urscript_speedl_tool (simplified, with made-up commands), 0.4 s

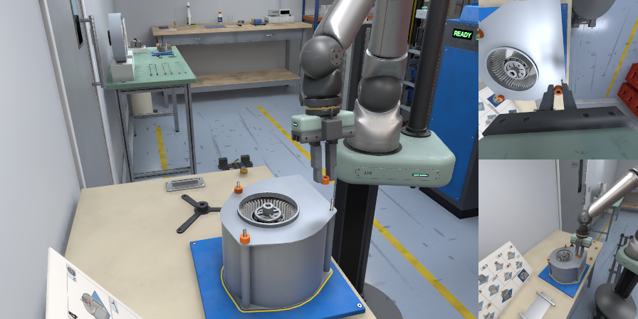R 159 350 677, 6 98 -20, 96 0 29, 16. Base. Camera 586, -1 42 91, 100 2 0

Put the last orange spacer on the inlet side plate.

speedl(in_tool([-0.033, 0.026, 0.018, 0.00, 0.00, 0.00]), a=5)
rq_move(255)
set_base([0.000, 0.000, 0.000])
